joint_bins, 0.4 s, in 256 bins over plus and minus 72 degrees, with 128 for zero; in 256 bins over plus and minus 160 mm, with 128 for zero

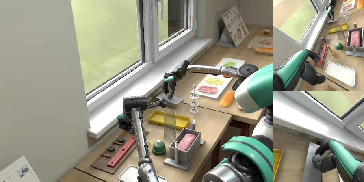R joints 113 24 -111 44 -91 55 -145, 765 -249 80, -1 0 -100, 98 -19 -1, 20, tips 16 30 124, 24 63 125, 6 65 126, -10 40 60, -21 40 55. L joints 114 84 -69 114 103 -83 6, 451 306 236, -1 1 -100, -88 48 1, 55, tips 15 -12 124, 24 -82 126, 7 -81 125, -10 -40 66, -21 -39 59. Torso joints 189. Base. Camera -250 908 897, 66 -59 -46, -69 -72 -6

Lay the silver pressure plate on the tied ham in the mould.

149 130 120 160 121 152 175 12 129 131 126 128 127 127 128 126 127 128 129 126 128 128 127 128 128 128 128 128 128 128 145 128 128 128 128 128 128 128 128 128 128 128 128 128 128 128 129 128 128 128
